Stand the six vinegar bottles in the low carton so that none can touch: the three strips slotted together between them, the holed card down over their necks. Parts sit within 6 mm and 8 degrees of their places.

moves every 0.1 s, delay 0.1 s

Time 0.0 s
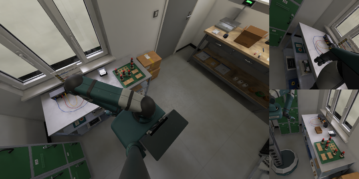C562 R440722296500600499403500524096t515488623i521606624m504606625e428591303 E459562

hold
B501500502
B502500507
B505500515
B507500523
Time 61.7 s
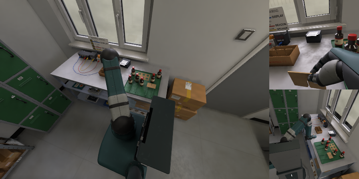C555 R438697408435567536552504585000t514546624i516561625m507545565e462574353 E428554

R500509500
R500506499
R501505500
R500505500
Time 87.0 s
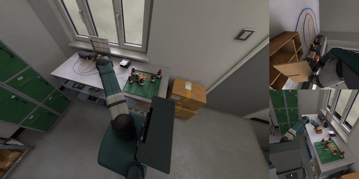C555 R412681466528568568409495542000t513544623i518556624m507546562e450589356 E428554

Rt502503499
hold
R500500500502502504500
R499500500503504508500
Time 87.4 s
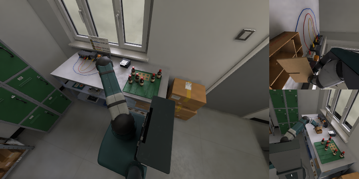C555 R411681466528568568410494542000t513543624i516557624m507546562e450589356 E428554

R499501499504506513500
R499501499505506516500
R499501499505505514500t501506498i501494498
R499501499503504510500t501505499i501495499
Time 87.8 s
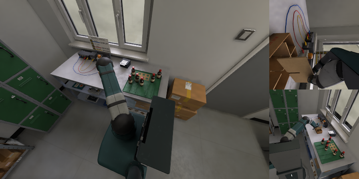C555 R411681466520568570416474549000t513543624i516557624m507546562e450590357 E428554

R500501500502502506500
R500500500i501495498
Rt502506498i501494498
hold
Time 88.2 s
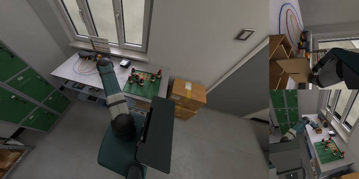C555 R410681466517568572420467550000t513543624i517556624m507546562e450591357 E428554

R500501500499500499500
R500505502497499495500
R500509503495497491500
R499510503496498493500
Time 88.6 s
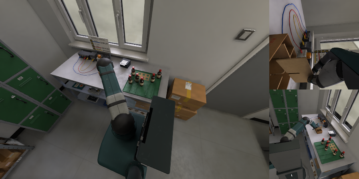C555 R411682466519569570418473550000t513543624i517556624m507546562e450591357 E428554

R499509501
R499506497499500500500
R498502496
R499501498498501501500
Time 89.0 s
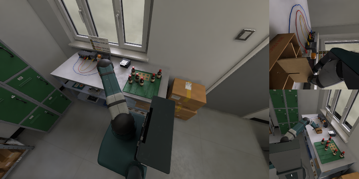C555 R410686466521570568416478549000t513543624i517556624m507546562e450594358 E428554

R501503501495502502500
R502505504494503502500
R502505504494503502500
R501504503496502502500
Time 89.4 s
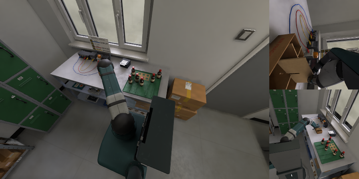C555 R411688467521575563418479553000t513543624i517556624m507546562e450594358 E428554

R500504502497501501500
R500503501
hold
hold
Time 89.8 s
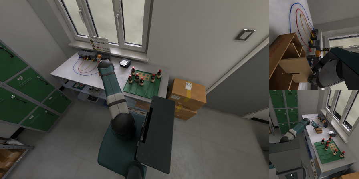C555 R411689467521578559419480555000t513543624i517556624m507546562e450596359 E428554

hold
R500504500
R500508500
R500510501
R500509500
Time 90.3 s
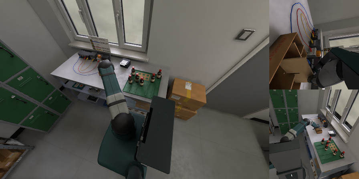C555 R411691467521578559419480555000t513543624i517556624m507546562e450598359 E428554

R500508500
R500509500
R500511500
R500513500
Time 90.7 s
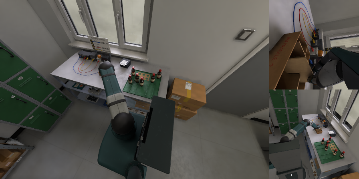C555 R411695467521578559419480555000t513543624i517556624m507546562e450601360 E428554

R500511500
R500508499
R500503500
R500501500
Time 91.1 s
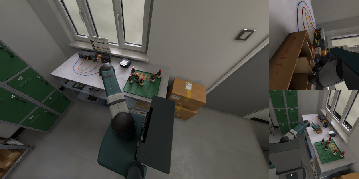C555 R411699467521578559419480555000t513543624i517556624m507546562e450605360 E428554

hold
hold
Rt501503499i500497499
R500498500t500499500i500499500
R500496500t500498500i500502500
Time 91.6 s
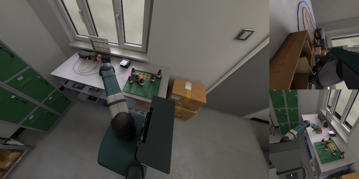C555 R411699467521578559419480555000t513543624i517556624m507546562e450605360 E428554

R500493500t500496500i500504500
R500489500t501490500i500507500m500500502
R500483499i499506500m500497504
R500476497t502493500i499501501m499499506
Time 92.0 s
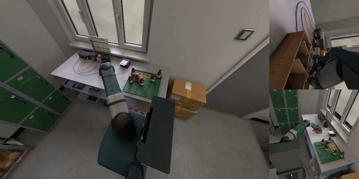C555 R411697467521577560419480555000t513538624i517561624m507546562e450603360 E428554

R498470495i499499501m499500506
R497468492500499500500m500501505
R497470490m500501504
R498478492m500500502
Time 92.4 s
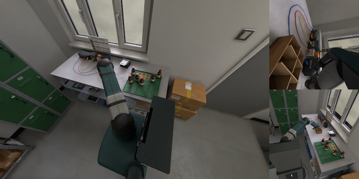C555 R410685465521577560419480555007t515531624i516562626m506544570e450592357 E428554

R499486495m500500502
R499494497
R500498499500500500500m500500502
hold
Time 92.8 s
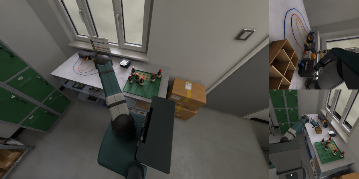C555 R409678462520578560418480554007t515531624i516562626m506544572e450585355 E428554

Rm500499501
Ri500501500
Rt500495501i500507501m499499504
Rt500483503i501519503m499505523
Rt500468501i503531501m498528543
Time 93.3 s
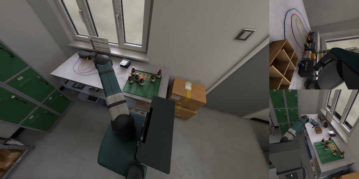C555 R409678463520578560418480554012t515528625i516566626m506543577e450585355 E428554

Rt500464498i506532498m498552543
Rt500474496i506524496m500549525
Ri505512497m503533506
Rm502518501
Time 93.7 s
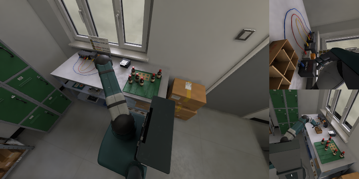C555 R409678463520578560418480554093t515491624i522603625m504594625e450585355 E428554

Rm502509500
Rm501504500
Ri500501500
hold
R500499500t500506502i500496501m500497500
R504494498t500518502i500488501m500488500
